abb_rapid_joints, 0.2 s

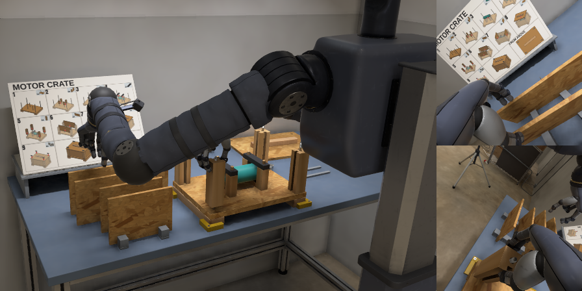R joints 52 3 -66 86 63 -70 -20, 438 157 189, -3 0 -100, 2 100 -1, 26, tips 15 26 123, 23 67 125, 7 68 124, -10 43 56, -22 42 51. L joints 30 52 -20 85 52 -65 8, 599 441 200, -1 0 -100, -100 1 1, 58, tips 15 -10 125, 24 -83 126, 6 -83 125, -10 -40 66, -21 -39 60. Torso joints 777. Base. Camera -695 807 737, 81 -47 -35, -49 -87 4
T_ROB_R: MoveAbsJ [51.7,3.3,-65.7,86.5,62.7,-70.5,-19.7], vmax, fine, tool0;
T_ROB_R: g_MoveTo 26.4;
T_ROB_R: Set_thumb [15.1,25.9,123.5];
T_ROB_R: Set_index [23.4,67.0,125.1];
T_ROB_R: Set_middle [6.8,67.7,124.3];
T_ROB_R: Set_ring [-9.9,42.8,55.9];
T_ROB_R: Set_little [-21.7,41.7,50.6];
T_ROB_L: MoveAbsJ [30.2,52.5,-20.1,84.7,51.5,-64.6,8.0], vmax, fine, tool0;
T_ROB_L: g_MoveTo 57.7;
T_ROB_L: Set_thumb [14.6,-10.3,124.5];
T_ROB_L: Set_index [23.6,-82.7,125.7];
T_ROB_L: Set_middle [5.9,-83.3,125.4];
T_ROB_L: Set_ring [-9.9,-40.0,66.0];
T_ROB_L: Set_little [-21.4,-39.4,59.9];
Set_torso [777.0];
Set_base [0.0,0.0,0.0];

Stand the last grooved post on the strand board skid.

T_ROB_R: MoveAbsJ [50.2,3.3,-66.5,85.2,61.8,-68.6,-21.1], vmax, fine, tool0;
T_ROB_R: g_MoveTo 11.7;
T_ROB_R: Set_thumb [17.1,43.4,118.8];
T_ROB_R: Set_index [22.7,57.7,122.8];
T_ROB_R: Set_middle [6.3,59.6,121.4];
T_ROB_R: Set_ring [-10.0,43.1,55.8];
T_ROB_R: Set_little [-21.0,40.8,51.1];
T_ROB_L: g_MoveTo 57.8;
T_ROB_L: Set_index [23.5,-82.5,125.6];
T_ROB_L: Set_middle [5.9,-83.4,125.4];
T_ROB_L: Set_ring [-9.9,-40.0,66.2];
T_ROB_L: Set_little [-21.2,-39.4,59.9];
